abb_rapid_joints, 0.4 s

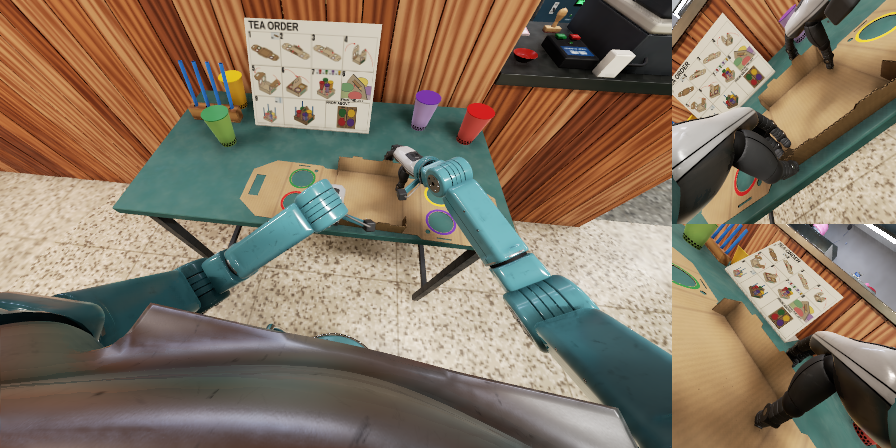R joints 45 15 -41 78 24 -42 11, 644 -64 33, 30 15 -94, 84 43 33, 83, tips 15 -2 125, 21 96 125, 4 96 125. L joints 30 12 -47 116 -6 -99 53, 455 75 37, 0 0 -100, -99 -12 0, 17, tips 15 -33 124, 21 -72 125, 4 -59 125. Torso joints 274. Base. Camera 146 13 532, 50 10 -86, 20 -98 0
T_ROB_R: MoveAbsJ [45.2,14.6,-41.0,77.6,23.9,-42.2,11.1], vmax, fine, tool0;
T_ROB_R: g_MoveTo 82.9;
T_ROB_R: Set_thumb [15.2,-1.9,125.2];
T_ROB_R: Set_index [20.9,96.0,125.4];
T_ROB_R: Set_middle [3.8,96.0,125.3];
T_ROB_L: MoveAbsJ [29.7,12.5,-46.7,115.7,-6.0,-98.7,52.5], vmax, fine, tool0;
T_ROB_L: g_MoveTo 17.0;
T_ROB_L: Set_thumb [15.0,-33.3,124.3];
T_ROB_L: Set_index [21.0,-72.1,125.2];
T_ROB_L: Set_middle [4.1,-58.5,125.4];
Set_torso [273.8];
Set_base [0.0,0.0,0.0];

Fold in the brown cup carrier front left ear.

T_ROB_R: MoveAbsJ [44.6,14.5,-41.0,76.9,23.3,-40.6,11.1], vmax, fine, tool0;
T_ROB_R: g_MoveTo 80.7;
T_ROB_R: Set_thumb [16.1,0.0,125.1];
T_ROB_R: Set_index [20.8,95.4,125.4];
T_ROB_R: Set_middle [3.9,96.2,125.3];
T_ROB_L: MoveAbsJ [29.8,12.4,-46.6,115.6,-5.9,-98.6,52.5], vmax, fine, tool0;
T_ROB_L: g_MoveTo 0.0;
T_ROB_L: Set_thumb [15.9,-38.6,122.5];
T_ROB_L: Set_index [21.0,-68.1,125.2];
T_ROB_L: Set_middle [4.1,-55.1,124.4];
